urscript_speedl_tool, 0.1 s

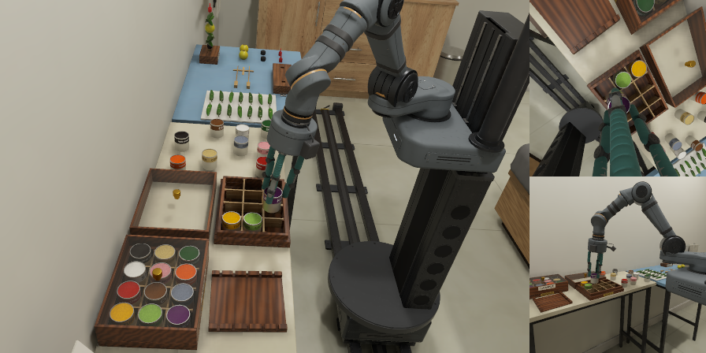R 72 671 842, -15 99 -1, -97 -15 -18, 44. Base. Camera 802, 4 60 80, 100 -7 0

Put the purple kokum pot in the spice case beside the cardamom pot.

speedl(in_tool([0.037, -0.019, 0.073, 0.00, 0.00, 0.00]), a=5)
rq_move(176)
set_base([0.000, 0.000, 0.00])
